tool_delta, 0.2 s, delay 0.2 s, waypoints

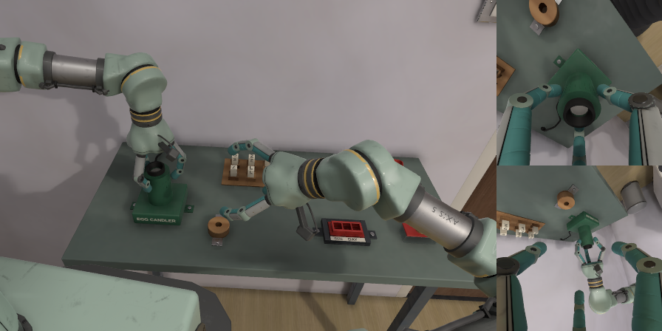R 10 435 464, -65 57 51, -76 -56 -34, 110, tips 0 -63 147, 55 31 147, -54 31 147. L -186 534 588, 0 100 0, -33 0 -95, 61, tips 0 39 146, 33 -19 146, -34 -19 146. Camera 641, 3 64 76, 100 -4 0

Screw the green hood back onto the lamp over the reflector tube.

R500500499500501500501t500500500i500500500m500500500 L501500500500500397505t500501500i503499500m498499500
